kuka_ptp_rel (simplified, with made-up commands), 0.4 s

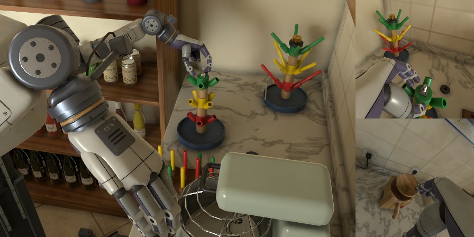R joints 102 22 -63 82 -116 102 -128, 620 -86 555, 0 0 -100, 100 0 0, 96, tips 15 -12 123, 21 106 124, 4 106 125, -13 107 122, -28 104 102. L joints -42 28 75 119 66 -67 42, 273 619 275, 56 -28 -78, -45 -89 0, 40, tips 15 -19 124, 24 -74 126, 6 -74 126, -10 -41 56, -22 -42 51. Torso joints 880. Base. Camera 859 -326 969, -45 63 -63, 82 58 -1

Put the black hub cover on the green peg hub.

R: PTP_REL {A1 -0.02, A2 -0.07, A3 -0.04, A4 -0.21, A5 -0.04, A6 -0.09, A7 -0.11}
L: PTP_REL {A1 -0.85, A2 0.64, A3 2.75, A4 -0.33, A5 2.07, A6 -1.60, A7 -0.54}
L: GRIP(50.0)
L: SET_thumb({thumb_x -0.1, thumb_y 1.3, thumb_z -0.1})
L: SET_index({index_x 0.0, index_y -2.4, index_z 0.0})
L: SET_middle({middle_x 0.0, middle_y -2.3, middle_z -0.1})
L: SET_ring({ring_x 0.1, ring_y 0.8, ring_z 6.7})
L: SET_little({little_x 0.3, little_y 3.0, little_z 6.7})
